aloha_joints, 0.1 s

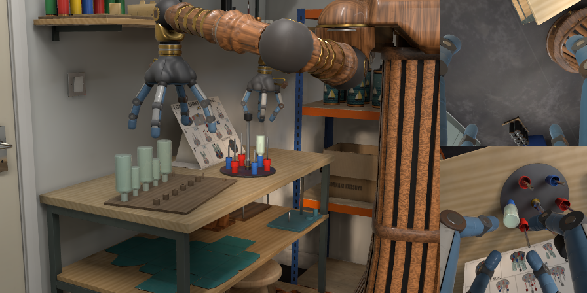R joints 97 97 -88 130 95 -83 17, 460 -492 1039, 7 2 -100, 96 27 7, 67, tips 0 -44 179, 44 0 178, 0 43 179, -43 0 178. L joints 84 96 -75 123 104 -99 130, 502 445 1136, 0 0 -100, 0 -100 0, 195, tips 0 110 179, 110 0 179, 0 -110 179, -110 0 179. Torso joints 307. Base. Camera -25 1847 1357, 27 -95 -18, -96 -27 0
[1.469, 1.679, -1.306, 2.141, 1.808, -1.732, 2.276, 1.00, 0.000, 0.110, 0.179, 0.110, 0.000, 0.179, 0.000, -0.110, 0.179, -0.110, 0.000, 0.179, 1.688, 1.697, -1.544, 2.265, 1.660, -1.444, 0.304, 0.34, 0.000, -0.044, 0.179, 0.044, 0.000, 0.178, 0.000, 0.043, 0.179, -0.043, 0.000, 0.178, 0.307, 0.000, 0.000, 0.000]

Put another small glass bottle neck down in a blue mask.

[1.469, 1.677, -1.310, 2.141, 1.804, -1.731, 2.275, 1.00, 0.000, 0.110, 0.179, 0.110, 0.000, 0.179, 0.000, -0.110, 0.179, -0.110, 0.000, 0.179, 1.645, 1.749, -1.467, 2.247, 1.743, -1.486, 0.327, 0.35, 0.000, -0.044, 0.179, 0.044, 0.000, 0.179, 0.000, 0.044, 0.179, -0.044, 0.000, 0.179, 0.309, 0.000, 0.000, 0.000]
